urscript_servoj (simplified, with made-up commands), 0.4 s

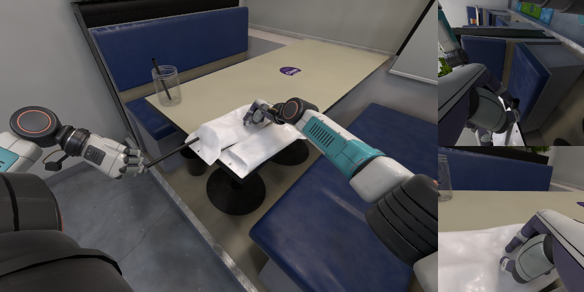R joints 72 -9 -77 43 89 -30 8, 619 286 253, -16 56 -82, 81 55 22, 0, tips 15 36 121, 16 59 122, 6 36 87, -9 31 78, -18 32 70. L joints -45 34 59 125 112 -84 -126, 248 398 273, 70 -11 -71, 15 99 -1, 0, tips 15 -41 122, 16 -61 122, 7 -34 76, -8 -29 67, -17 -31 60. Torso joints 379. Camera 118 48 656, 58 42 -70, 59 -81 0
right: servoj([1.2553, -0.1569, -1.3424, 0.7484, 1.5568, -0.5155, 0.1412])
right: rq_move(255)
right: set_thumb([0.015, 0.036, 0.121])
right: set_index([0.016, 0.059, 0.122])
right: set_middle([0.006, 0.036, 0.087])
right: set_ring([-0.009, 0.031, 0.078])
right: set_little([-0.018, 0.032, 0.070])
left: servoj([-0.7806, 0.5974, 1.0375, 2.1755, 1.9571, -1.4618, -2.1990])
left: rq_move(255)
left: set_thumb([0.015, -0.041, 0.122])
left: set_index([0.016, -0.061, 0.122])
left: set_middle([0.007, -0.034, 0.076])
left: set_ring([-0.008, -0.029, 0.067])
left: set_little([-0.017, -0.031, 0.060])
set_torso([0.379])

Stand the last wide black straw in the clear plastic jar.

right: servoj([1.2528, -0.1587, -1.3435, 0.7444, 1.5560, -0.5148, 0.1386])
right: rq_move(249)
right: set_thumb([0.011, 0.031, 0.123])
right: set_index([0.016, 0.059, 0.123])
right: set_middle([0.006, 0.037, 0.087])
right: set_little([-0.017, 0.032, 0.071])
left: servoj([-0.7745, 0.7058, 1.1743, 2.1309, 2.1353, -1.4033, -1.8202])
left: set_thumb([0.015, -0.048, 0.120])
left: set_index([0.017, -0.057, 0.121])
left: set_middle([0.007, -0.033, 0.076])
left: set_ring([-0.008, -0.029, 0.065])
left: set_little([-0.017, -0.031, 0.061])
